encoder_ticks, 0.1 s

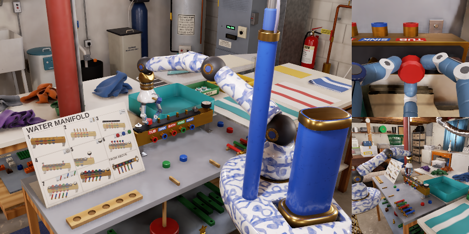R joints -32 56 17 49 -12 80 -39, 523 385 145, -7 -3 -100, 10 99 -3, 27, tips 0 -21 146, 20 11 146, -17 10 145. Torso joints 579. Base. Camera -983 645 856, 88 -23 -41, -24 -97 2
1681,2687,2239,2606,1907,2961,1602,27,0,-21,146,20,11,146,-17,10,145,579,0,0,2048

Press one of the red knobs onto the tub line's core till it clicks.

1680,2694,2238,2608,1907,2953,1602,11,0,-1,135,-6,-4,130,7,-3,132,579,0,0,2048
